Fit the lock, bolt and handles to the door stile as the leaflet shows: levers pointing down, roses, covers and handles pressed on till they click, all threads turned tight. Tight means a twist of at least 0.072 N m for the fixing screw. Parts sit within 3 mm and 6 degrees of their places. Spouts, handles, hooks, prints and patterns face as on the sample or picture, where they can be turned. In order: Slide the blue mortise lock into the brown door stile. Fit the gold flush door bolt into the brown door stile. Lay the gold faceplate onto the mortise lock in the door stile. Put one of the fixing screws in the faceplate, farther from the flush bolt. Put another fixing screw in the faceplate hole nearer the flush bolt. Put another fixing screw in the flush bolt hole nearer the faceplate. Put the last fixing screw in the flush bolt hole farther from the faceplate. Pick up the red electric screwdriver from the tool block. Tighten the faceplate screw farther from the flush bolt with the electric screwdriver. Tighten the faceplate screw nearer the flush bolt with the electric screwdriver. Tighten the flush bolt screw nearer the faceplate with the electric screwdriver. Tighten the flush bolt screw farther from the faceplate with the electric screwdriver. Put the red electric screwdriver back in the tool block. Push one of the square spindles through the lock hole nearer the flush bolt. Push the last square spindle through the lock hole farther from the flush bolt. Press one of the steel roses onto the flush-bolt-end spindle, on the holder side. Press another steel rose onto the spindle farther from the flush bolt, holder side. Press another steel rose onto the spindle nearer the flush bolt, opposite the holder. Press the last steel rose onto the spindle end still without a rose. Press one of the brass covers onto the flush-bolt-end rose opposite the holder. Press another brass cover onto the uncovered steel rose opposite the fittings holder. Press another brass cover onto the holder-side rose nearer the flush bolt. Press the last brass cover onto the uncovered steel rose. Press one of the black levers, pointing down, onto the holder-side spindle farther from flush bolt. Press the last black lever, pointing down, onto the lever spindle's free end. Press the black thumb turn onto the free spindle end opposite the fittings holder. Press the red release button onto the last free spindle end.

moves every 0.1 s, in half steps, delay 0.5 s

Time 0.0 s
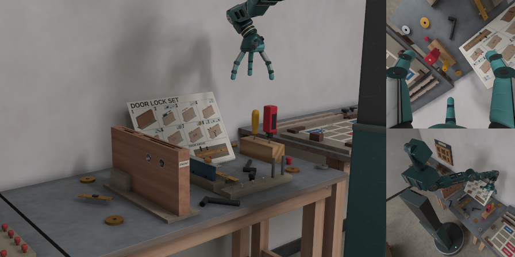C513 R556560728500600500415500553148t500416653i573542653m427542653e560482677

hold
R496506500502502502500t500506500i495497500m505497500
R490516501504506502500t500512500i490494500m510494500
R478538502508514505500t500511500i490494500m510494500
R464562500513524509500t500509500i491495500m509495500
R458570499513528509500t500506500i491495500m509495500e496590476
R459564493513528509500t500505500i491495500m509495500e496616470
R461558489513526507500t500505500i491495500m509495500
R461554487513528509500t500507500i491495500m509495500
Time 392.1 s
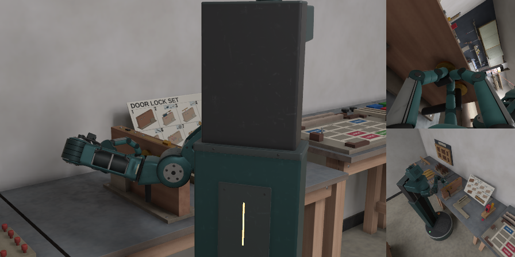C513 R457604605579511560556448436009t500485650i505503646m485509650e487599557

R496508498i500500499m499500500
R496508496t500499499i501500499
R492506495t500499499m499500499
R487502489t500496499i502501499m497502499
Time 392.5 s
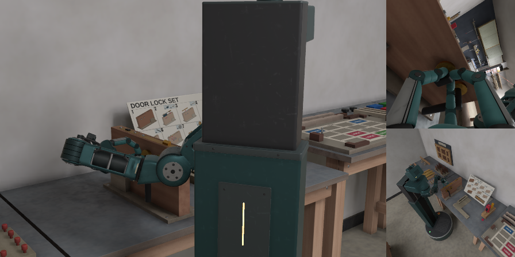C513 R457604605579511560556448436009t500484650i506503646m485509650e487599557

R477500480t500491501i511506502m493504501
R464500472500498500500t500495502i511506503m495503501
R458498475493494492500t500496502i511506504
R457496483483486483500m499500501
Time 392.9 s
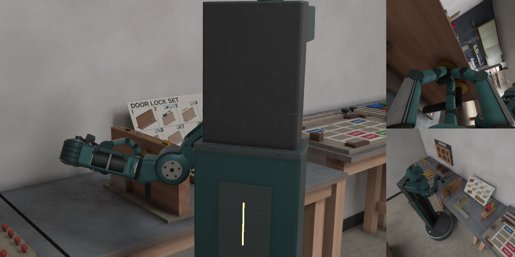C513 R457605605580510559555447435016t500482651i510506648m483510651e486598557

R458490503472478468500
R461486521463468456500
R464480537459464451500t500499500
R463476547460462449500
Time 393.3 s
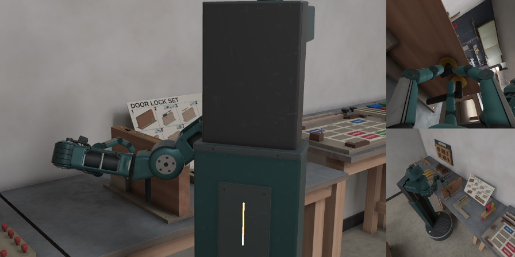C513 R451605600579510560556447436032t500475652i519511650m477513651e482593555

R462470557464462446500
R460468563466460446500
R459468569468458446500
R459466575470458448500
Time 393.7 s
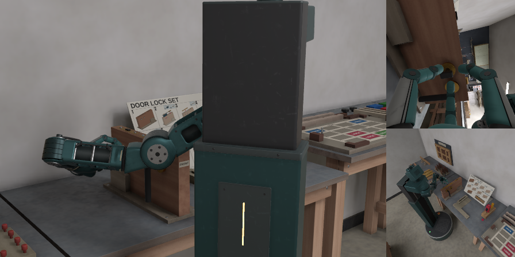C513 R442603602569506572548422459037t500474652i523513652m477514652e477586554

R461466579472458448500
R463468581472458448500
R468468584472456448500
R472470586474456448500
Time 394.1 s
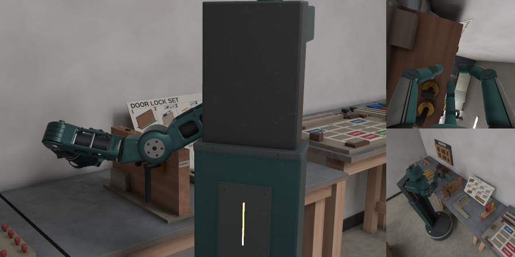C513 R434597614549504587521403492037t500473652i523513652m477513652e475583558

R478470584474456450500
R482470583475456452500
R488470581477454453500
R493472579477452451500
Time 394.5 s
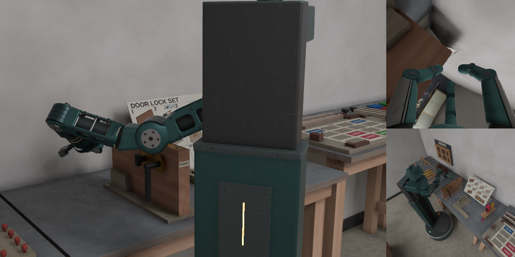C513 R425590631523509597483402513037t500473652i523513652m477513652e473579566

R501474574479452451500
R507472572479452453500
R515474565481450455500
R522472561481448455500
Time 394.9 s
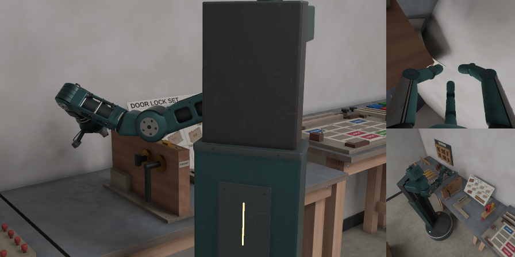C513 R420585648498523597446418519037t500473652i523513652m477513652e473574576

R530472556483446455500
R536470552487446455500
R543472543489444455500
R549472537491442455500
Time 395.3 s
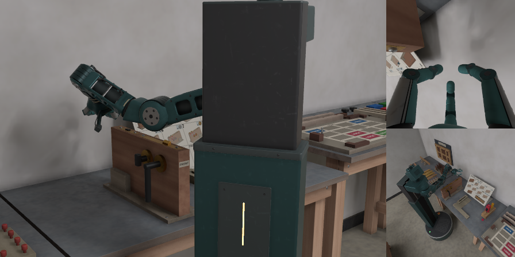C513 R420579663477542588418443506037t500473652i523513652m477513652e475569587

R554472534493440452500
R560474530497438452500
R566474526501436454500
R570478521503436454500
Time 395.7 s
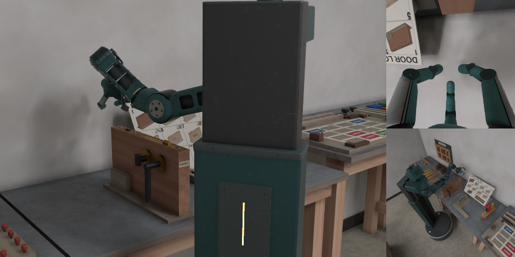C513 R426574674463561570407470477037t500473652i523513652m477513652e479566598

R571478519507434453500
R573480517511432451500
R575484513517430453500
R573490511519430455500
